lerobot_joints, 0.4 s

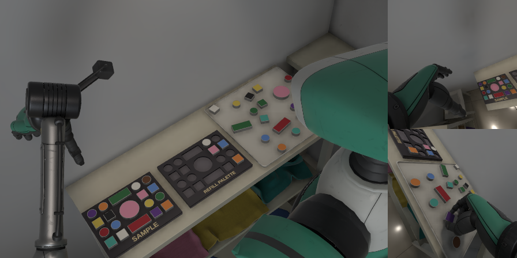R joints -13 101 -36 106 31 1 54, 350 -437 31, 0 1 -100, 95 31 0, 11, tips 15 29 125, 16 66 126, 6 43 69, -10 40 62, -21 40 56. L joints 94 61 -56 106 74 -96 40, 499 261 470, 0 0 -100, -100 0 0, 96, tips 15 12 123, 21 -106 124, 4 -106 125, -13 -107 122, -28 -104 102. Torso joints 302. Base. Camera -58 442 1096, 47 -44 -77, -74 -67 -7
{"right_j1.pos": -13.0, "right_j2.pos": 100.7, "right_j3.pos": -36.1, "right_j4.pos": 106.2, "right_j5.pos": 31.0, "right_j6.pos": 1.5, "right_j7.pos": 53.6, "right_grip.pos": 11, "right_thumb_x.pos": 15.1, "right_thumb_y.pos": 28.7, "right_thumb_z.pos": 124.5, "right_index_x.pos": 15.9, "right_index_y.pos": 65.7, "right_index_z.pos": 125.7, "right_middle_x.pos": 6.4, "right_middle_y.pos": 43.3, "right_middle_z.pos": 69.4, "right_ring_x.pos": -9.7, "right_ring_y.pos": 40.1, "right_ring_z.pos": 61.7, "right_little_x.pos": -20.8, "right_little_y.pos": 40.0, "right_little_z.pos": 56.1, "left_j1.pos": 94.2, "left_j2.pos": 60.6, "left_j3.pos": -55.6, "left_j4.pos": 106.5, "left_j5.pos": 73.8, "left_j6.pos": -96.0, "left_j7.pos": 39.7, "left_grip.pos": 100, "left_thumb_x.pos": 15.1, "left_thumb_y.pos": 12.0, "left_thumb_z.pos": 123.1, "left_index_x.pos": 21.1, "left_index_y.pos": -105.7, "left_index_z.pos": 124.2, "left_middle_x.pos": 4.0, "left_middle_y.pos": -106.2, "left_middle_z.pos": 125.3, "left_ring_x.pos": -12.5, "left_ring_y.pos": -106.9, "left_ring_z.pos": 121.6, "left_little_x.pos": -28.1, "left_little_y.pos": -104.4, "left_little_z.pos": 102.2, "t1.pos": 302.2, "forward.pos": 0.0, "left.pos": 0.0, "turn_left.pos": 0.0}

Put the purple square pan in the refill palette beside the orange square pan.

{"right_j1.pos": 2.9, "right_j2.pos": 99.9, "right_j3.pos": -46.3, "right_j4.pos": 114.6, "right_j5.pos": 31.1, "right_j6.pos": -9.8, "right_j7.pos": 56.4, "right_grip.pos": 0, "right_thumb_x.pos": 16.1, "right_thumb_y.pos": 40.6, "right_thumb_z.pos": 121.6, "right_index_x.pos": 17.1, "right_index_y.pos": 54.4, "right_index_z.pos": 122.7, "right_middle_x.pos": 6.5, "right_middle_y.pos": 43.3, "right_middle_z.pos": 65.1, "right_ring_x.pos": -9.6, "right_ring_y.pos": 40.9, "right_ring_z.pos": 57.5, "right_little_x.pos": -20.7, "right_little_y.pos": 39.8, "right_little_z.pos": 53.1, "left_j1.pos": 94.2, "left_j2.pos": 60.6, "left_j3.pos": -55.6, "left_j4.pos": 106.5, "left_j5.pos": 73.8, "left_j6.pos": -96.0, "left_j7.pos": 39.7, "left_grip.pos": 100, "left_thumb_x.pos": 15.1, "left_thumb_y.pos": 12.0, "left_thumb_z.pos": 123.1, "left_index_x.pos": 21.1, "left_index_y.pos": -105.7, "left_index_z.pos": 124.2, "left_middle_x.pos": 4.0, "left_middle_y.pos": -106.2, "left_middle_z.pos": 125.3, "left_ring_x.pos": -12.5, "left_ring_y.pos": -106.9, "left_ring_z.pos": 121.6, "left_little_x.pos": -28.1, "left_little_y.pos": -104.4, "left_little_z.pos": 102.2, "t1.pos": 302.2, "forward.pos": 0.1, "left.pos": 0.0, "turn_left.pos": 0.0}
